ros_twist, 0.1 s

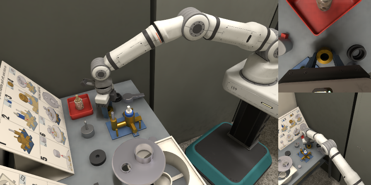R 716 -312 16, -1 0 -100, -73 -68 1, 49. Base. Camera 975 290 633, -46 -63 -63, -80 60 -3

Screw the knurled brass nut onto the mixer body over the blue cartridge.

twist: {linear: {x: -0.007, y: 0.010, z: 0.162}, angular: {x: 0.02, y: 0.03, z: 0.26}}
gripper: {position: 0.040}
cmd_vel: {linear: {x: 0.000, y: 0.000}, angular: {z: 0.00}}
